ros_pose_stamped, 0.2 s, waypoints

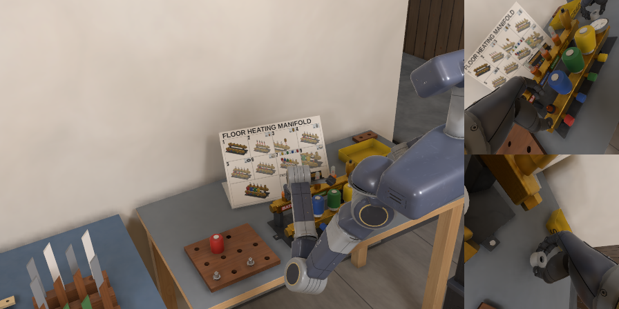R 518 -342 23, 0 -34 -94, 100 -1 0, 26, tips 14 27 124, 25 68 126, 6 67 125, -10 43 56, -22 41 51. L 484 111 113, 0 0 -100, -83 56 0, 53, tips 15 -13 124, 24 -81 126, 6 -80 125, -10 -40 66, -22 -39 59. Base. Camera -565 955 1129, 75 -42 -51, -53 -85 -7
right_pose: {position: {x: 0.5179, y: -0.3420, z: 0.0225}, orientation: {x: 0.701, y: 0.692, z: -0.122, w: 0.123}}
right_gripper: {position: 0.0259}
right_thumb: {thumb_x: 0.0143, thumb_y: 0.0265, thumb_z: 0.1243}
right_index: {index_x: 0.0247, index_y: 0.0681, index_z: 0.1257}
right_middle: {middle_x: 0.0057, middle_y: 0.0668, middle_z: 0.1248}
right_ring: {ring_x: -0.0104, ring_y: 0.0432, ring_z: 0.0559}
right_little: {little_x: -0.0220, little_y: 0.0414, little_z: 0.0505}
left_pose: {position: {x: 0.4835, y: 0.1105, z: 0.1127}, orientation: {x: 0.466, y: -0.885, z: 0.000, w: 0.000}}
left_gripper: {position: 0.0527}
left_thumb: {thumb_x: 0.0151, thumb_y: -0.0128, thumb_z: 0.1245}
left_index: {index_x: 0.0235, index_y: -0.0808, index_z: 0.1256}
left_middle: {middle_x: 0.0060, middle_y: -0.0802, middle_z: 0.1252}
left_ring: {ring_x: -0.0100, ring_y: -0.0400, ring_z: 0.0659}
left_little: {little_x: -0.0217, little_y: -0.0394, little_z: 0.0593}
base: {forward: 0.0000, left: 0.0000, turn_left: 0.000}

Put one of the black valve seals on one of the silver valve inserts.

right_pose: {position: {x: 0.5182, y: -0.3414, z: 0.0026}, orientation: {x: 0.699, y: 0.694, z: -0.124, w: 0.120}}
right_gripper: {position: 0.0115}
right_thumb: {thumb_x: 0.0175, thumb_y: 0.0500, thumb_z: 0.1172}
right_index: {index_x: 0.0218, index_y: 0.0553, index_z: 0.1225}
right_middle: {middle_x: 0.0055, middle_y: 0.0570, middle_z: 0.1210}
right_ring: {ring_x: -0.0098, ring_y: 0.0420, ring_z: 0.0559}
right_little: {little_x: -0.0212, little_y: 0.0406, little_z: 0.0514}
left_pose: {position: {x: 0.4823, y: 0.1117, z: 0.0856}, orientation: {x: 0.466, y: -0.885, z: 0.000, w: -0.003}}
left_gripper: {position: 0.0366}
left_thumb: {thumb_x: 0.0151, thumb_y: -0.0216, thumb_z: 0.1245}
left_index: {index_x: 0.0235, index_y: -0.0726, index_z: 0.1251}
left_middle: {middle_x: 0.0060, middle_y: -0.0726, middle_z: 0.1247}
left_ring: {ring_x: -0.0100, ring_y: -0.0399, ring_z: 0.0659}
left_little: {little_x: -0.0215, little_y: -0.0394, little_z: 0.0593}
base: {forward: 0.0007, left: 0.0000, turn_left: -0.001}
